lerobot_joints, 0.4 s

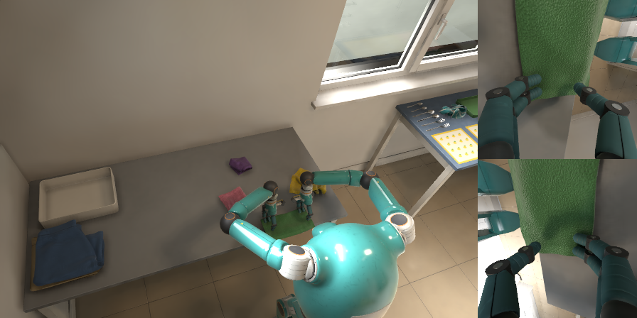R joints 74 34 -74 90 91 -90 68, 373 -63 34, -31 -2 -95, 95 2 -31, 50, tips 0 -35 145, 12 33 147, -12 32 146. L joints 68 46 -69 98 -91 92 -116, 370 141 34, -31 1 -95, -95 -1 31, 50, tips 0 34 145, 12 -33 146, -12 -32 147. Torso joints 486. Base. Camera -375 673 1567, 60 -26 -76, -32 -94 7
{"right_j1.pos": 74.4, "right_j2.pos": 34.5, "right_j3.pos": -73.8, "right_j4.pos": 90.3, "right_j5.pos": 91.0, "right_j6.pos": -89.9, "right_j7.pos": 67.9, "right_grip.pos": 39, "right_thumb_x.pos": 0.0, "right_thumb_y.pos": -34.6, "right_thumb_z.pos": 145.4, "right_index_x.pos": 11.5, "right_index_y.pos": 32.6, "right_index_z.pos": 146.5, "right_middle_x.pos": -11.5, "right_middle_y.pos": 32.0, "right_middle_z.pos": 146.4, "left_j1.pos": 67.7, "left_j2.pos": 45.8, "left_j3.pos": -68.7, "left_j4.pos": 97.7, "left_j5.pos": -90.9, "left_j6.pos": 91.9, "left_j7.pos": -115.5, "left_grip.pos": 39, "left_thumb_x.pos": 0.0, "left_thumb_y.pos": 34.3, "left_thumb_z.pos": 145.2, "left_index_x.pos": 11.5, "left_index_y.pos": -32.6, "left_index_z.pos": 146.3, "left_middle_x.pos": -11.5, "left_middle_y.pos": -32.2, "left_middle_z.pos": 146.8, "t1.pos": 486.2, "forward.pos": 0.0, "left.pos": 0.0, "turn_left.pos": 0.0}

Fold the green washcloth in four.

{"right_j1.pos": 75.5, "right_j2.pos": 32.6, "right_j3.pos": -73.4, "right_j4.pos": 83.7, "right_j5.pos": 91.4, "right_j6.pos": -90.7, "right_j7.pos": 63.4, "right_grip.pos": 40, "right_thumb_x.pos": 0.0, "right_thumb_y.pos": -34.4, "right_thumb_z.pos": 145.3, "right_index_x.pos": 11.5, "right_index_y.pos": 33.1, "right_index_z.pos": 146.6, "right_middle_x.pos": -11.5, "right_middle_y.pos": 32.4, "right_middle_z.pos": 146.5, "left_j1.pos": 69.2, "left_j2.pos": 43.8, "left_j3.pos": -68.7, "left_j4.pos": 91.5, "left_j5.pos": -90.7, "left_j6.pos": 92.5, "left_j7.pos": -119.4, "left_grip.pos": 40, "left_thumb_x.pos": 0.0, "left_thumb_y.pos": 34.1, "left_thumb_z.pos": 145.2, "left_index_x.pos": 11.5, "left_index_y.pos": -33.5, "left_index_z.pos": 147.3, "left_middle_x.pos": -11.5, "left_middle_y.pos": -32.7, "left_middle_z.pos": 147.2, "t1.pos": 486.2, "forward.pos": 0.1, "left.pos": 0.0, "turn_left.pos": 0.0}
